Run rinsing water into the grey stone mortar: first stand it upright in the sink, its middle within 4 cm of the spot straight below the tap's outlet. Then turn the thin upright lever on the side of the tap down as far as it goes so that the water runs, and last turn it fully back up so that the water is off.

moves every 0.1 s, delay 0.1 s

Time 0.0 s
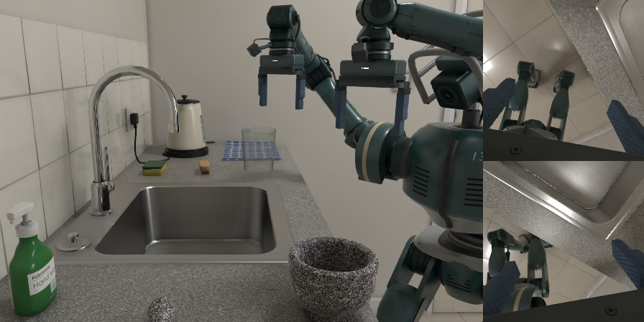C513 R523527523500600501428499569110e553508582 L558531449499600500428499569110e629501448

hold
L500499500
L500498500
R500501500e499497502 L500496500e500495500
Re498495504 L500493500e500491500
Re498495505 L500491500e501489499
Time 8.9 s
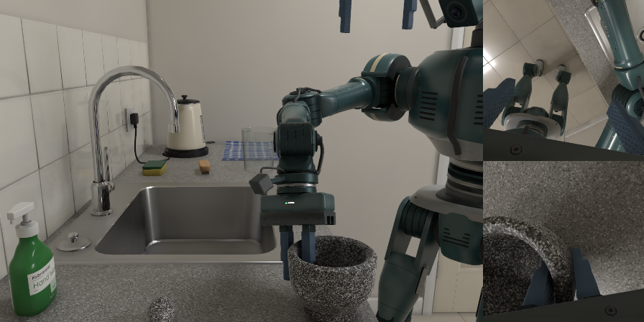C513 R519581399500592461415521549021e532526494 L558485449499600500428499569110e629455448

R500477502
R499465502
R501461503
R501473502
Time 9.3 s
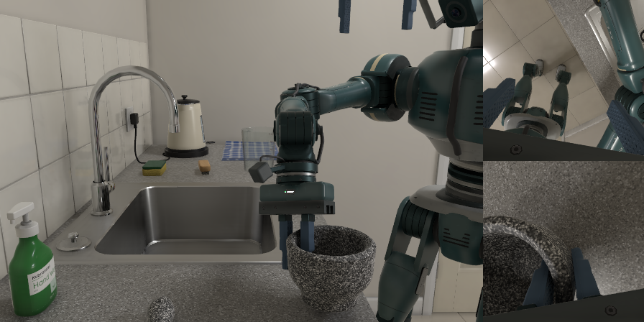C513 R519573400500592462415520549021e530521495 L558485449499600500428499569110e629455448

R500488501
hold
hold
R502495501498500497500
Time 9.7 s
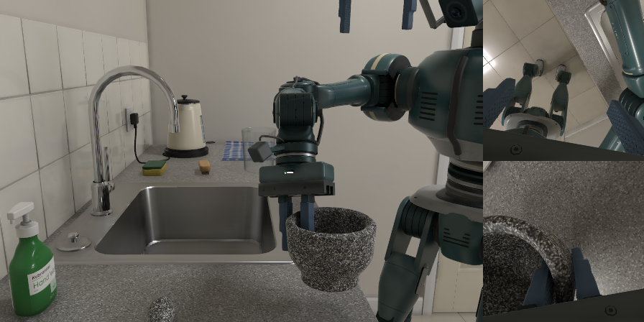C513 R518569400500592461415520549020e530521495 L558486449499600500428499569110e629455448

hold
R498495507498502497500
R492495518498505497500
R485495531498509497500
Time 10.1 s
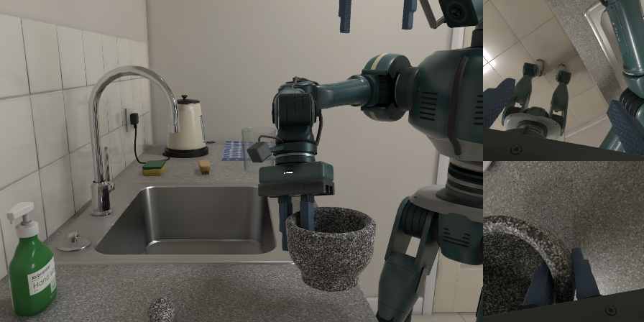C513 R518569402500592461417522551020e527521499 L558486449499600500428499569110e629455448

R480495541498512497500
R478496547499513497500
R477496550499514497500
R477496550499515497500
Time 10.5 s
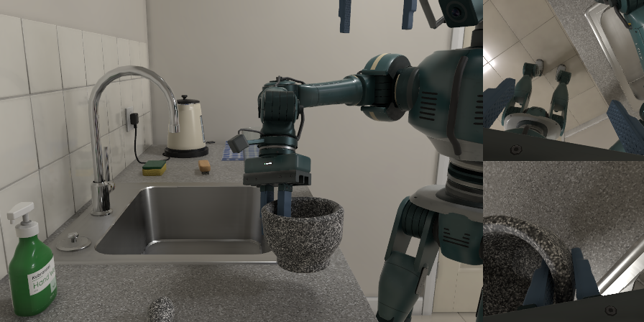C513 R508569420494592461427523565020e518521518 L558486449499600500428499569110e629455448

R476496550499515498500
R476496549498515498500
R476496550498515498500
R475496550498515498500
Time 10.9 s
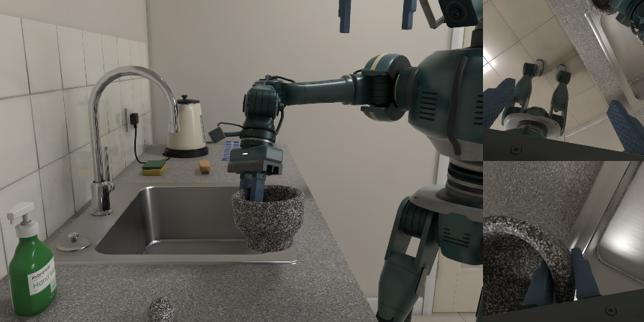C513 R497570442486592464444523580020e514521538 L558486449499600500428499569110e629455448

R476497549498514498500
R476501549499514498500
R476506548499513498500
R476513545498511499500
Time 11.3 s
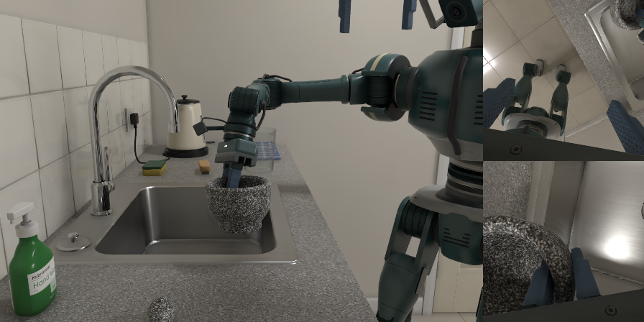C513 R486572464480593468463523590020e515521555 L558486449499600500428499569110e629455448

R475518541497509499500e507503530
R476524538498507499500e507503525
R476528535498505499500e506505519
R478531533498504499500e506508516
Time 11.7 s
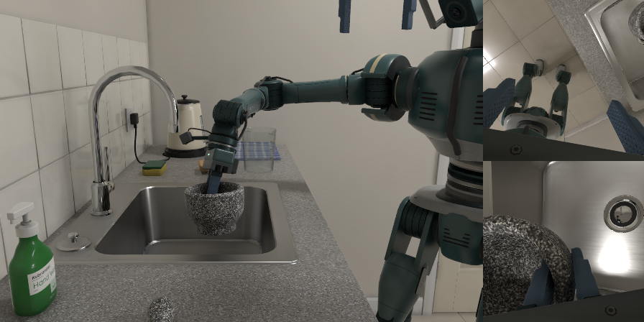C513 R474583481477593471475523594020e518523565 L558486449499600500428499569110e629455448

R477532533498505500500e505506513
R478532533498505500500
R478531532497504500500
R478532532497504500500
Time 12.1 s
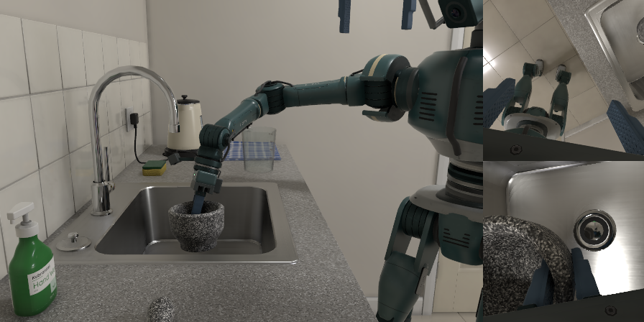C513 R464599495475593473482523596020e519527568 L558486449499600500428499569110e629455448

R479531530498504500500
R483529524498503499500
R488527518497502499500
R493524511497502500500
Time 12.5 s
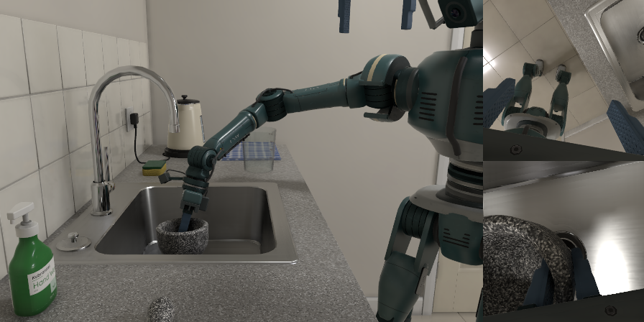C513 R454615508474593474487523596020e519533566 L558486449499600500428499569110e629455448

R498519505
R501511500
R502501499
hold
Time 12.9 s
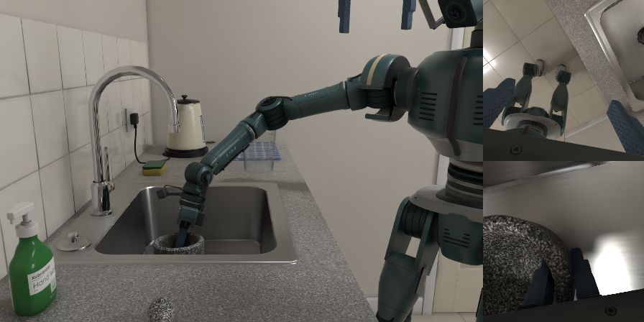C513 R452623510473593474488523597020e519536563 L558485449499600500428499569110e629455448

hold
R501500499499500501522
hold
hold
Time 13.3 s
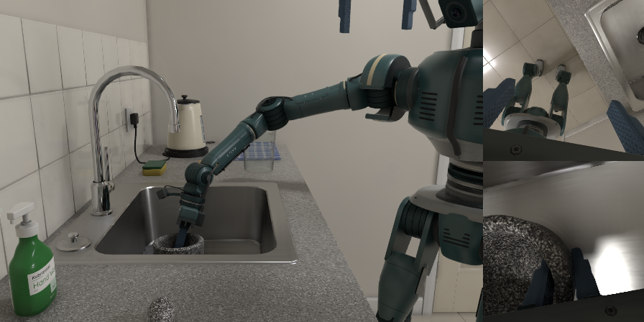C513 R452623509471592474488524596030e519536564 L558485449499600500428499569110e629455448

R502503502
R502500501
R502490501
R502479502
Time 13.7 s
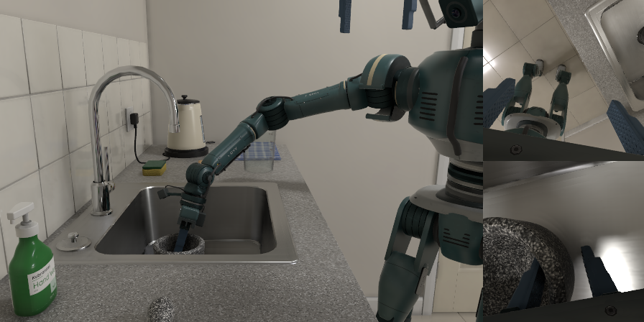C513 R453622510472592473488524596042e520535565 L558485449499600500428499569110e629455448

R502469503
R500462505500499502500
R494458509501499506500
R488457512501498510500
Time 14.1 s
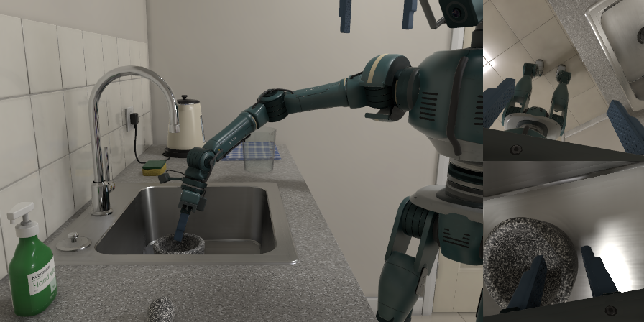C513 R453608512470591473487524596042e521528573 L558485449499600500428499569110e629455448

R483459515501497513500
R479462517501497515500
R477463515501497516500
R476463511501497517500
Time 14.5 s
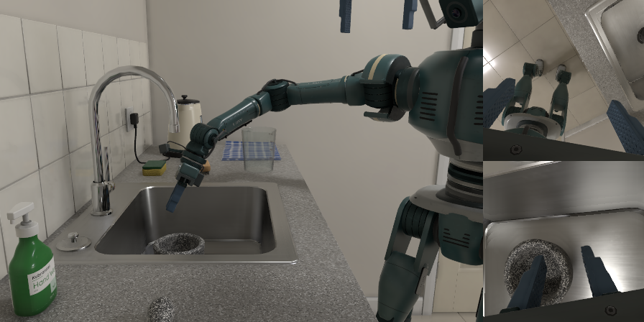C513 R445590518453584473479519596042e524523581 L558485449499600500428499569110e629455448

R475462507501497517500
R474460503501497517500
R472457499501497517500
R472457495501497516500
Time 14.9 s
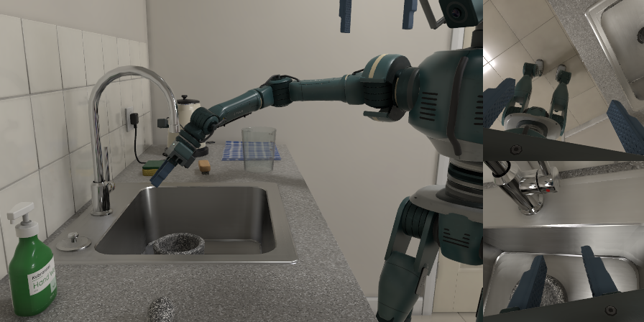C513 R434573521434569472470511595042e526521583 L558485449499600500428499569110e629455448

R473458490501498516500
R473460489501498515500
R478468490500498512500e493496490
R484476493500498509500
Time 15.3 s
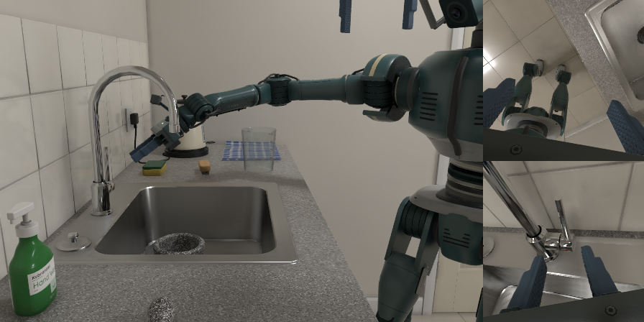C513 R422555517421553470465502594042e523520579 L558485449499600500428499569110e629455448

R492486496500499505500
hold
R500500500
hold
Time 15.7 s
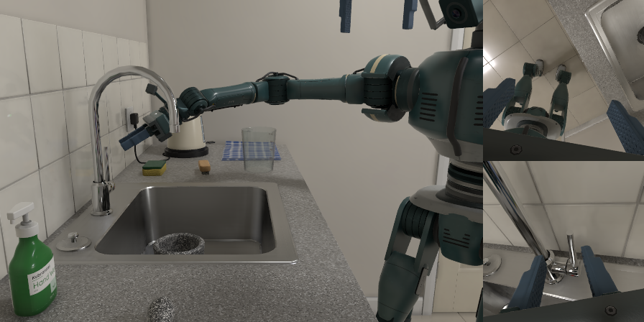C513 R419551515418548468464500593042e522520578 L558485449499600500428499569110e629455448

R499501500500500500497
R493505499
R486509497500501500494
R481512496
R479513496500501501497
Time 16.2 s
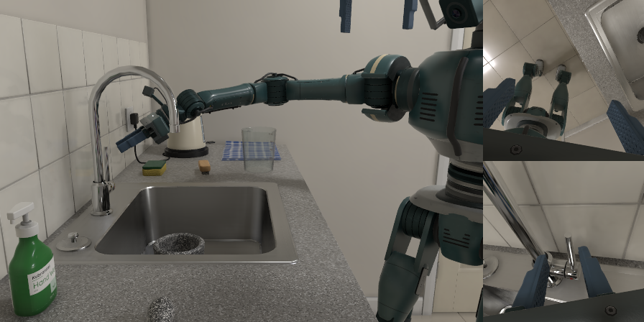C513 R415553514418548469465500594036e520521573 L558485449499600500428499569110e629455448

R478512496
R479512496500501501497
R480511497
R484510497500501500500
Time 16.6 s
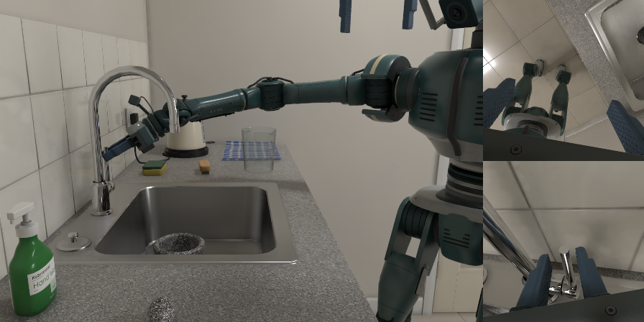C513 R406559512417547470466500594030e516524561 L558485449499600500428499569110e629455448

R491506499
hold
hold
R500499500500500500470
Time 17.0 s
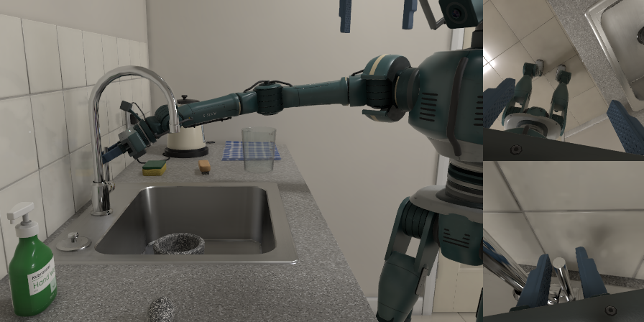C513 R402561512417547470466500594030e516525557 L558485449499600500428499569110e629455448

hold
hold
R500500500
hold
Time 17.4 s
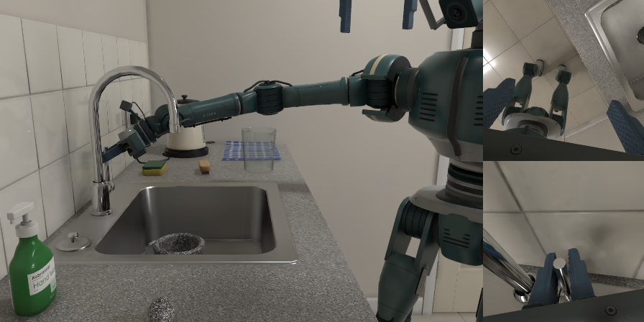C513 R402561512417547470467501594013e516525557 L558485449499600500428499569110e629455448

hold
R500500500502500501500
R504501501504500502500
R509501501507500502500
